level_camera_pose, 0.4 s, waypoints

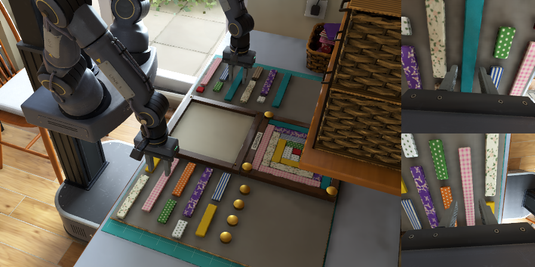R -123 888 758, 0 100 0, -93 0 37, 41. L 130 943 1245, 0 100 0, -93 0 37, 40. Camera 1716, -1 70 71, 100 1 0
R469722440500600500407500537041 L533736561500600500407500537040

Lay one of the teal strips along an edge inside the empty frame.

L533736561500600500407500537000
